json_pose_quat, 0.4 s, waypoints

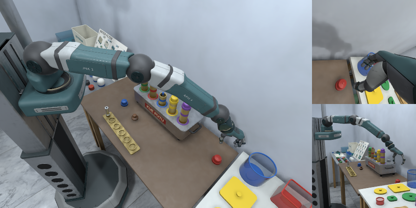R 798 -223 192, 0 0 -100, 95 -31 0, 54, tips 15 13 125, 24 81 126, 6 81 125. Camera 330 -589 900, 17 68 -72, 98 -18 6
{"arm": {"position": [0.798, -0.223, 0.192], "rotation": [0.001, -0.809, -0.588, 0.000], "gripper": 0.054, "thumb": [0.015, 0.013, 0.125], "index": [0.024, 0.081, 0.126], "middle": [0.006, 0.081, 0.125]}}

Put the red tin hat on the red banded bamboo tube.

{"arm": {"position": [0.798, -0.223, 0.094], "thumb": [0.015, 0.012, 0.124]}}
